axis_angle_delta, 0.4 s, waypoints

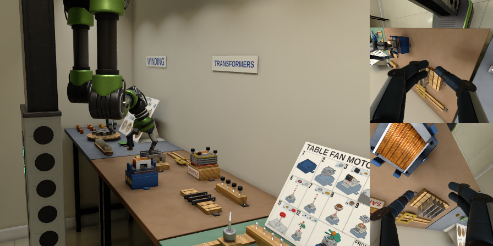R 289 80 959, -1 32 -95, -77 60 21, 69, tips 0 -45 146, 12 42 147, -12 42 147. L 245 403 991, 0 -65 -76, 0 76 -65, 13, tips 0 16 146, 12 -14 147, -12 -14 146. Base. Camera -216 -1375 1340, 44 88 -17, 90 -44 2

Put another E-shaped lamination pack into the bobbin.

right position: 2.5 2.4 1.0; rotation: 0.51 0.13 -0.85 48.0; gripper: 3.4; thumb: 0.0 1.9 0.0; index: 0.0 -1.9 0.0; middle: 0.0 -1.9 0.0
left position: 0.0 0.0 0.0; gripper: 1.2; thumb: 0.0 0.0 0.0; index: 0.0 0.0 0.0; middle: 0.0 0.1 0.0
base: 0.0 0.0 0.0
